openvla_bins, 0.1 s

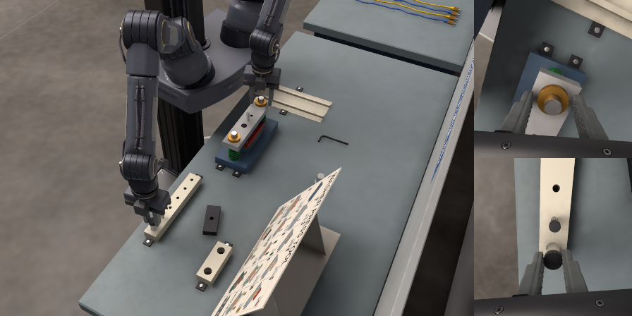R -231 168 1334, 0 67 74, 94 25 -23, 22. L 78 -187 1584, 0 67 74, 98 13 -12, 48. Base. Camera 1165, 0 -68 -74

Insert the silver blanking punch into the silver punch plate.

128 124 124 128 128 128 0 129 121 122 128 128 128 112 128 128 128
